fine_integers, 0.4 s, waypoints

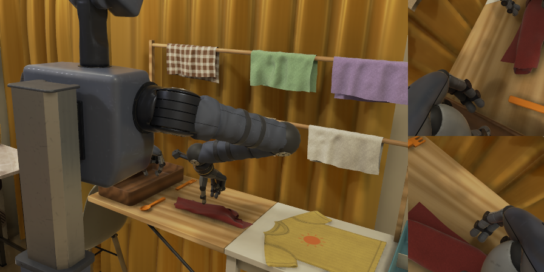R 478 -125 69, 0 0 -100, 99 -12 0, 50, tips 15 14 124, 24 79 125, 7 80 126, -10 41 66, -22 39 59. L 498 137 103, 0 0 -100, -69 72 0, 26, tips 15 -26 124, 24 -67 126, 6 -68 125, -10 -40 66, -21 -39 59. Base. Camera -715 -689 680, 86 43 -28, 46 -89 4
47793,-12502,6881,23476,20834,62,5039,1520,1418,12405,2371,7949,12531,653,7964,12552,-958,4069,6609,-2158,3881,5924,49771,13726,10275,11705,-29131,-18,2641,1514,-2604,12400,2364,-6706,12551,605,-6784,12511,-1027,-4020,6584,-2114,-3932,5923,0,0,0

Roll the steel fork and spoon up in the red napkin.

47103,-12342,1720,22014,22184,292,4761,1521,1541,12405,2372,7849,12531,653,7858,12552,-958,3969,6610,-2119,3884,5846,49781,13731,10279,11715,-29125,-21,2684,1467,-2551,12421,2368,-6773,12575,677,-6724,12574,-1042,-4032,6530,-2078,-3937,5924,-1,0,-6
